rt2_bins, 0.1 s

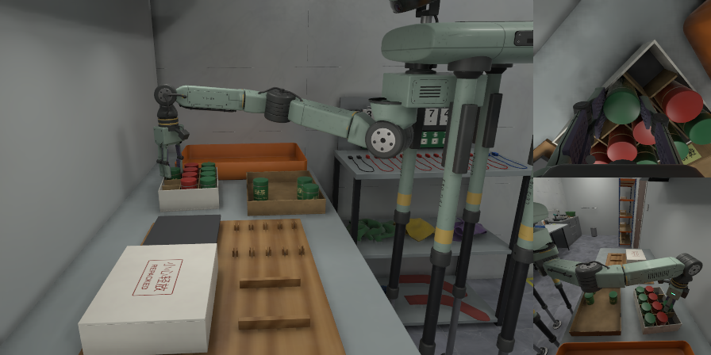R 885 -164 90, 0 0 -100, -64 -77 1, 47. Base. Camera 620 1063 440, -4 -95 -30, -100 4 -1

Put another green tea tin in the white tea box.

0 128 128 127 128 128 128 165 128 128 128
